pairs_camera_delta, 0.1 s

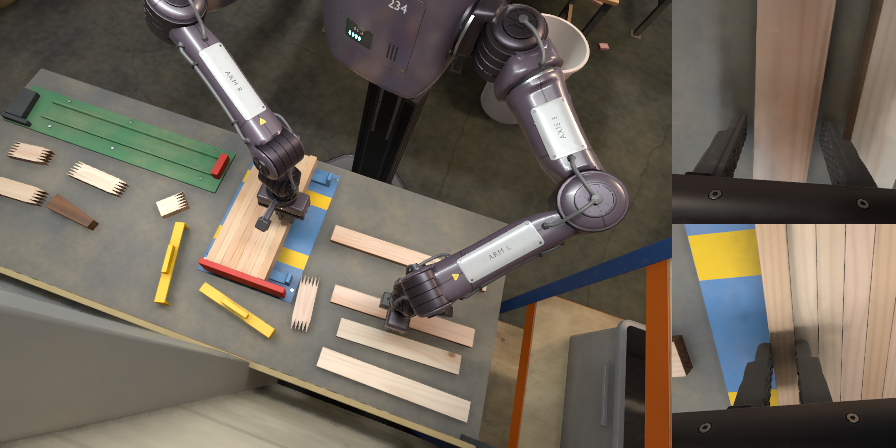R -123 -18 926, -6 37 93, -94 -33 7, 18. L 139 218 915, -6 38 92, -30 87 -38, 59. Base. Camera 933, 6 -38 -92

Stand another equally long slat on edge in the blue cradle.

R: position x=-1 y=+1 z=+0 rotation rx=+0.1 ry=+0.0 rz=+0.0 grip=+15 | L: position x=+0 y=+0 z=+0 rotation rx=+0.1 ry=-0.1 rz=-0.1 grip=-40 | base forward=+0 left=+0 turn_left=+0.0
